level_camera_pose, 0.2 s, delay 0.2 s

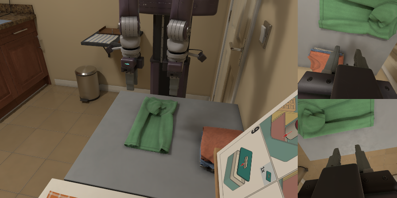R -64 409 743, 0 100 1, -22 1 -98, 38. L 99 410 709, 0 100 1, 22 -1 98, 37. Base. Camera 1424, 0 54 84, 100 -1 0
R484602436500600501478501402038 L525603427500600501522499598037 B500500500

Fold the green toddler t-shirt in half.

R483603425500600500478500402035 L521603417501600500522500598034
